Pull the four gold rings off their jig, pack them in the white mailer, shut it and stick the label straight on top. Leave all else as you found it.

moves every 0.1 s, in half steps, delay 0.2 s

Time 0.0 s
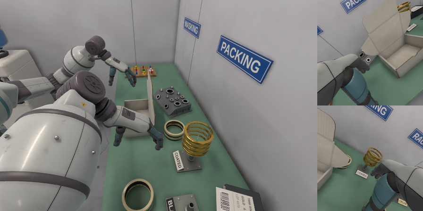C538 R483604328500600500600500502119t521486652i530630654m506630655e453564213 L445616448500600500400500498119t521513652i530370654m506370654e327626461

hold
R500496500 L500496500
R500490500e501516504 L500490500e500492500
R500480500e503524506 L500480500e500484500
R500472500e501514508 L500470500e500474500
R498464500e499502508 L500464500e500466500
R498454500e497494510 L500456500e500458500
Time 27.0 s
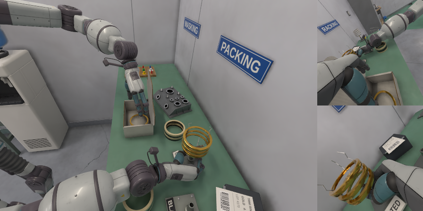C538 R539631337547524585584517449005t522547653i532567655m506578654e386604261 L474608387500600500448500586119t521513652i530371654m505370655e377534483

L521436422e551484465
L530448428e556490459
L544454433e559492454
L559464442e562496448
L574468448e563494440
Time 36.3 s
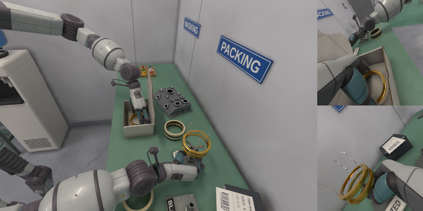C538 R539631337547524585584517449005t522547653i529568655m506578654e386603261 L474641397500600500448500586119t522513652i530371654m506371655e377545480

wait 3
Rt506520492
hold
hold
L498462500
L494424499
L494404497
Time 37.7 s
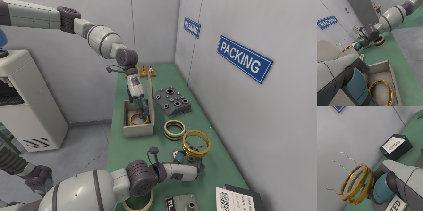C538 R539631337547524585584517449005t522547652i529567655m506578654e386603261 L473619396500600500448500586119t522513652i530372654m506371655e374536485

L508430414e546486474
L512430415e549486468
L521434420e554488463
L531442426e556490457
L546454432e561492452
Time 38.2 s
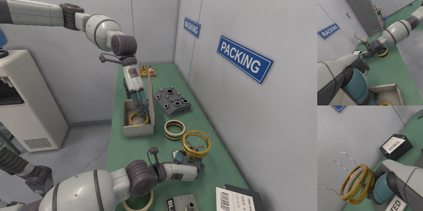C538 R539631337547524585584517449005t522547652i529567655m506578654e386604261 L475599376500600500448500586119t522514652i530370654m506370655e384531479

L563458438e564492444
L576472446e565496438
L588474450e566496432
L595482455e565498424
L599486455e564500420
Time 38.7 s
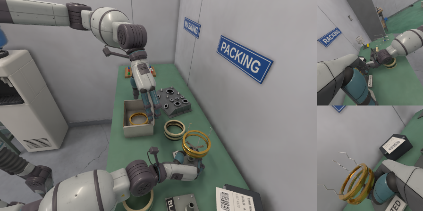C538 R539631337547524585584517449005t522547652i529567655m506578654e386604261 L488587359499600500449500586119t522514652i530370654m506370655e401529465

L599490455500494498500e560498418
L597498455500486498500e556498415
L601496456501480496500e551494412
L601500456501478496500e549494408
L597508455500478498500e546496403
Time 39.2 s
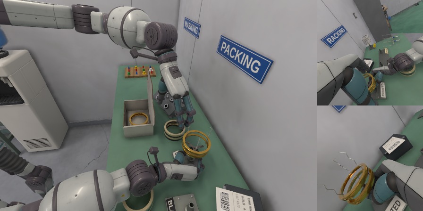C538 R539631337547524585584517449005t522547652i529567655m506578654e386604261 L514584346498600500445499583119t522514652i530370654m506370655e417529443

L589516458500480498500e540498405
L560532474501486496500
L529556492
Rt505520493 L507574505
L501576506
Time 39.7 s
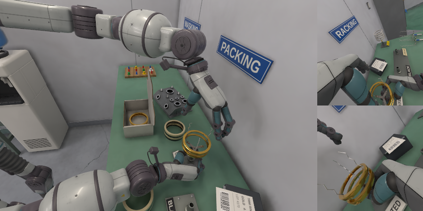C538 R539631337547524585584517449005t522547652i529567655m506578654e386604261 L538587335498600499432499573119t522514652i530370654m506370655e428528419

L497574506
L497566504e495528495
L497554504
L499542504
L499526504
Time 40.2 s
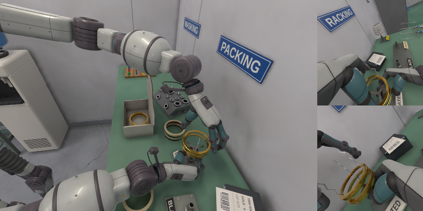C538 R539631337547524585584517449005t521547652i529567655m506578654e386604261 L538606336499600499431500572119t522514652i530370654m506370655e427538416

L500508500t499500500
hold
Li500502501m500501500
Li500505501m500505500
Li500508501m500508500
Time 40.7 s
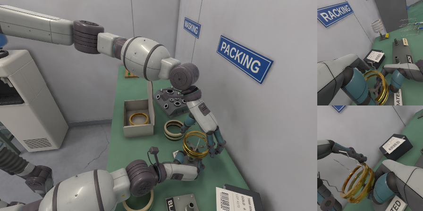C538 R539631337547524585584517449005t521547652i529568655m506578654e386604261 L538612336500600499431500572119t521514652i530370654m506370655e427541415

Li500509500m500510500
Li500510500m500511500
Lt500498501i500499500m500499500
Lt500492502i500499501m500498500
Lt500483504i500505502m500501500
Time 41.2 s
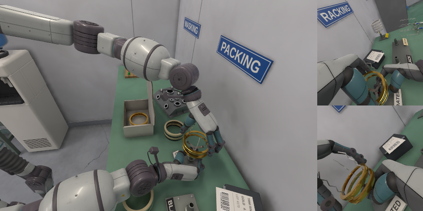C538 R539631337547524585584517449005t521547652i529568655m506578654e386604261 L538612336500600499431500572112t521514652i530382655m506381655e427541415

Lt500477505i500514502m500506500
Lt500481503i500514501m500506500
Lt500481503i499517501m500508500
Lt501480503m500508500
hold
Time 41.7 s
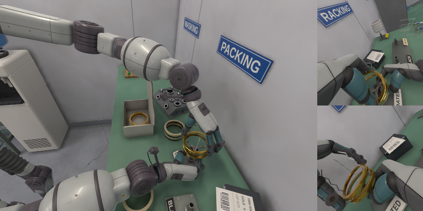C538 R539631337547524585584517449005t521547652i529568655m506578654e386604261 L538612336500600499431500572102t521505654i530382656m506381655e427541415

hold
L500472498
L500446498502498500500
L500428498
L498432498e505462509
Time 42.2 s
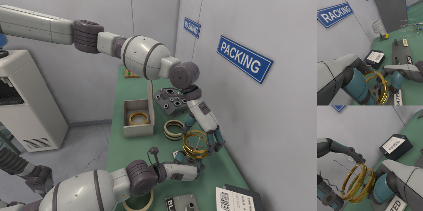C538 R539631337547524585584517449005t522547653i529567655m506578654e386604261 L539609336500600499431500572102t521505654i530383656m506383655e427540415

L501434496e505464505
L499434496e505466507
L488442500500504500500e499472518
L472450510500506500500
L444468526500512500500
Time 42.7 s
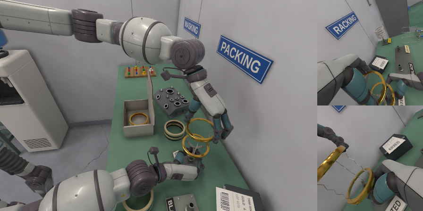C538 R539631337547524585584517449005t521547653i529567655m506578654e386604261 L538591335500600500430500572102t521505654i530383656m506383655e428531418

L414488540500518502500
L398498548500522502500e454506601
L396498548498522502500e450504598
L397502544498518502500e447504592
L395506542499514504500e444504585
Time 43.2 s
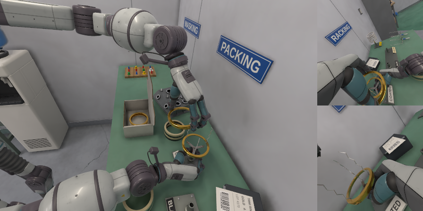C538 R539631337547524585584517449005t521547653i529567655m506578654e386604261 L519585344501600501441500581102t521505654i530383656m505383655e421529437

L393508540e442502581
L395510540e439502578
L399520542e435504572
L410524548e434502568
L424532554e437504562
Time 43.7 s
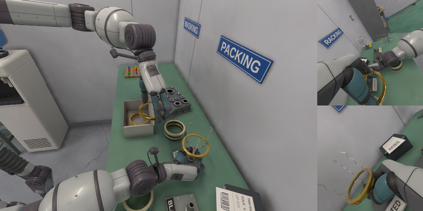C538 R539631337547524585584517449005t521547653i529567655m506578654e386604261 L492587355501600500448500585102t521505654i530383656m505383655e406529460

L439542562e438510556
L456552573e438512550
L468556582e439510544
L476564587e442512538
L482562588e447510535
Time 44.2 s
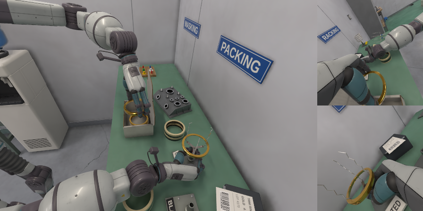C538 R539631337547524585584517449005t521547653i529567655m506578654e386604261 L476597372500600500448500585102t521505654i530383656m505383655e389531476

Rt505520493i500480491 L484566589e449510531
L484562583e454510526
L491536553e472504514
hold
hold
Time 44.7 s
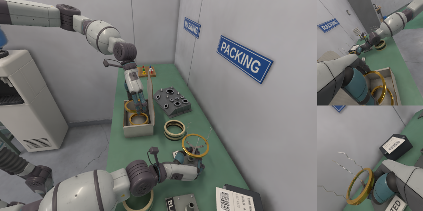C538 R539631337547525585584517449005t522547653i531567655m506578654e386604261 L471613394499600500448500585102t521505654i530383656m505383655e374533485

hold
Lt500480503
hold
L502516502
L505544505
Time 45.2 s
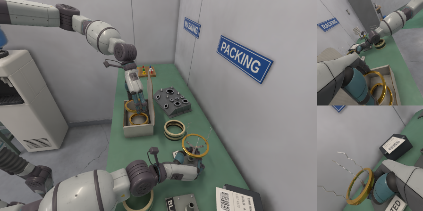C538 R539631337547524585584517449005t522547653i531567655m506578654e386603261 L471614395499600500448500585102t521505654i530384656m505383655e373533486

L509564509
L511568510
L509564509500502498500
L505556507e509520491
L504546503e507514491
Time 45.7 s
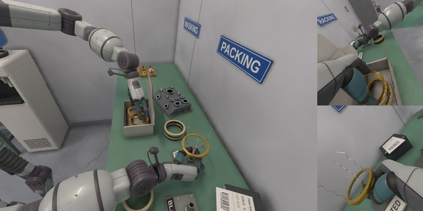C538 R539631337547524585584517449005t522547653i531567655m506578654e386603261 L473627397499600500448500586102t521505654i530384656m505383655e375539484

L502538500e505514493
L500526502t500490502i500508501m500503500
Lt501500500i500501500m500501500
Lt500501500i500499500m500499500
L500502500
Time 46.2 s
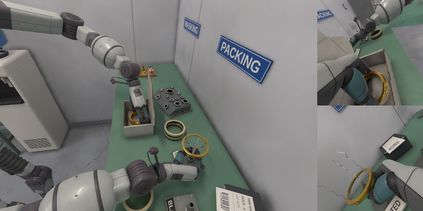C538 R539631337547524585584517449005t522547653i531567655m506578654e386604261 L474638397500600500449500586103t521506654i530383656m505383655e376543481

Lt500499500i500499500m500498500
Lt499500500i500499500m500498500
Lt500502500i500494500m500495500
Lt500504499m500492500
Lt501504499i500493499m500491500
Lt501504499i500496499
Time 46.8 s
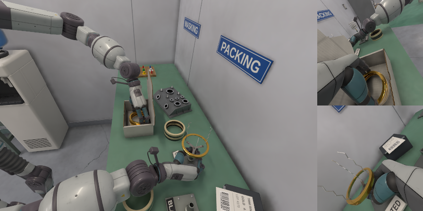C538 R539631337547524585584517449005t522547653i531567655m506578654e386604261 L474638397500600500449500586109t521509653i530379656m505380655e376543481

Li500497499
hold
hold
Li500499500
hold
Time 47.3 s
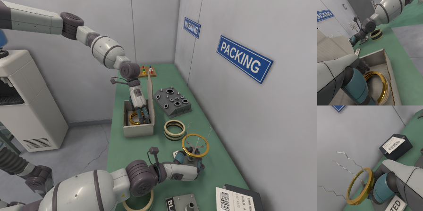C538 R539631337547524585584517449005t522547653i531567655m506578654e386604261 L474638397500600500449500586119t522513652i530372654m505371655e376543481

hold
L496462499
L494426497
L495408495
L493416489i500497499m500499500e494464513
L498418473e505466505
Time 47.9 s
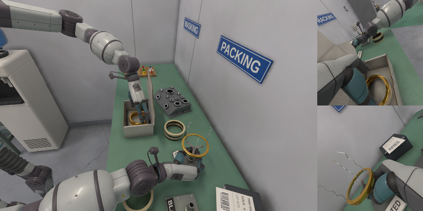C538 R539631337547524585584517449005t522547653i531567655m506578654e386604261 L474628397500600500449500586119t522513652i530373654m505371655e375540483

L502422454i500498499e517474496
L505428432
L507432422
L509432419
L511434419
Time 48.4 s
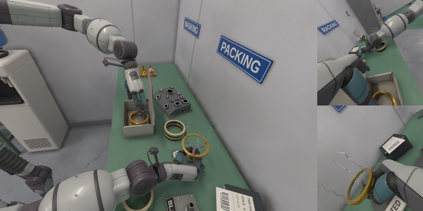C538 R539631337547524585584517449005t522547653i531567655m506578654e386604261 L474607386500600500449500586119t522513652i530374655m505370655e378533483

L521440424e553484465
L534444430e556482459
L547454436
L559462440
L574474448
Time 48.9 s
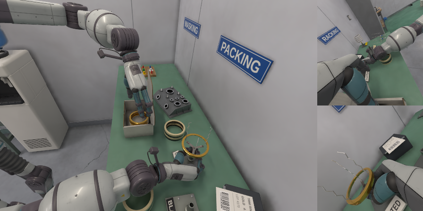C538 R539631337547524585584517449005t522547653i531567655m506578654e386604261 L480591366500600500449500586119t522513652i530375655m505370655e391530475

L585478453
L591482456e562494430
L595486457500498498500e561492426
L597490457500490498500e557494423
L595494457500480498500e551494422
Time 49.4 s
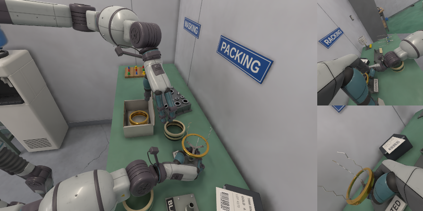C538 R539631337547524585584517449005t522547653i531567655m506578654e386604261 L501585352499600500449499586119t522513652i530375655m505370655e408529457

L597496457500472498500e547490422
L597500457501468496500e546490418
L595506457501464496500e542492415
L588508460501466496500e538492414
L562528472501476496500
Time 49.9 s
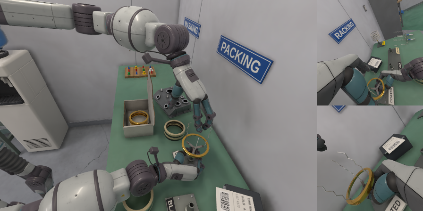C538 R539631337547524585584517449005t522547653i531567655m506578654e386604261 L526584341498600500432499573119t522513652i530375655m505370655e422527435

L534550489501488496500
L514568502501494496500
L503574506
L499576506
L497574504e497532494
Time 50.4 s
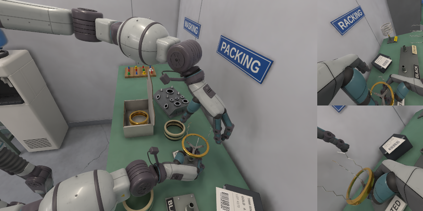C538 R539631337547524585584517449005t522547653i531567655m506578654e386604261 L538595335499600500421500561119t522513652i530375655m505370655e427530420

L498568502
L499560504
L499552504500500500500
L500542502
L498522500t499501500
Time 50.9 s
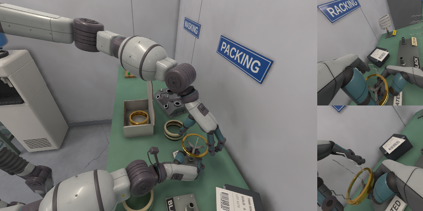C538 R539631337547524585584517449005t522547653i531567655m506578654e386604261 L538613336500600500421500561119t522513652i530375655m505370655e426539417

hold
hold
Lt500497501i500498500m501502500
Lt500494502i500502500m501505500
Lt500491502i500506500m500508500
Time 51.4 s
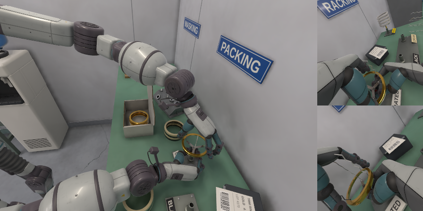C538 R539631337547525585584517449005t522547653i531567655m506578654e386604261 L538617337500600500421500561119t521514652i530375655m505370655e426542416

Lt500489501i500509500m500510500
Lt500496501i500510500m500511500
Lt500501500i500498500m500499500
Lt500492502i500502501m500499500
Lt501480503i499508502m500501500
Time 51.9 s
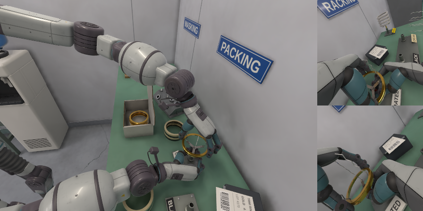C538 R539631337547525585584517449005t522547653i531567655m506578654e386604261 L538618337500600500421500561104t521507653i530383655m506382655e426542416

Lt501475503i499514502m500507500
Li499514501
Lt500478502i500515501
hold
hold
L500472498
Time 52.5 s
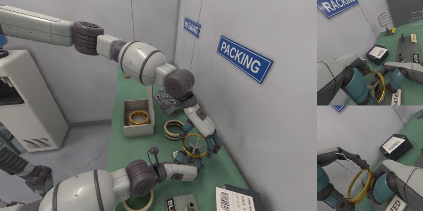C538 R539631337547525585584517449005t522547653i531567655m506578654e386604261 L538617337500600500421500561101t521503654i530382655m506381655e426542416

L501446496
L503428496e507460511
L499428496
L498432498
L498438498
